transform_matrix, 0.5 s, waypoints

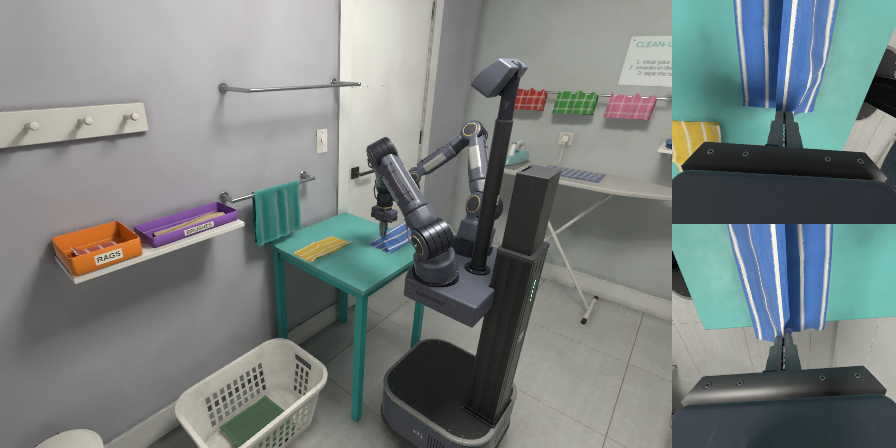R 431 -265 77, 0 1 -100, 100 2 0, 2. L 427 -40 77, 0 0 -100, -100 -1 0, 2. Base. Camera -467 1231 796, 62 -67 -40, -73 -68 1
right matrix: -0.016 1.000 -0.003 0.431 1.000 0.016 0.006 -0.265 0.006 -0.003 -1.000 0.077; gripper: 0.002
left matrix: 0.013 -1.000 -0.004 0.427 -1.000 -0.013 -0.002 -0.040 0.002 0.004 -1.000 0.077; gripper: 0.002
base: 0.000 0.000 0.000

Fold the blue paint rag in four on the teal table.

right matrix: -0.014 1.000 -0.006 0.462 1.000 0.014 0.001 -0.266 0.001 -0.006 -1.000 0.053; gripper: 0.004
left matrix: -0.004 -1.000 0.001 0.459 -1.000 0.004 -0.001 -0.039 0.001 -0.001 -1.000 0.052; gripper: 0.003
base: 0.000 0.001 0.000
